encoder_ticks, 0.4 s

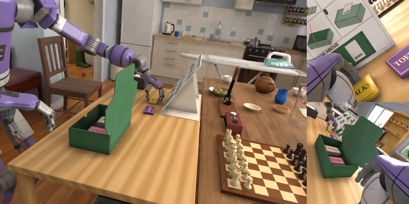R joints 139 82 -140 109 -42 21 115, 462 -284 913, 18 20 -96, 64 72 27, 52, tips 15 13 125, 21 80 125, 4 80 125, -13 81 122. L joints 64 48 -40 66 49 -47 14, 612 401 796, 0 0 -100, -100 -8 0, 40, tips 16 -18 124, 21 -73 125, 4 -73 125, -13 -72 121. Torso joints 436. Base. Camera 879 -705 1230, -22 91 -36, 96 27 11
3628,2976,451,3285,1570,2289,3352,52,15,13,125,21,80,125,4,80,125,-13,81,122,2776,2589,1592,2800,2610,1515,2212,40,16,-18,124,21,-73,125,4,-73,125,-13,-72,121,436,0,0,2048

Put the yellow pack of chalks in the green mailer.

3628,2977,451,3285,1570,2289,3352,52,15,13,125,21,80,125,4,79,125,-13,80,122,2783,2608,1599,2838,2613,1481,2225,25,16,-35,121,20,-63,123,4,-67,124,-13,-70,121,437,0,0,2048
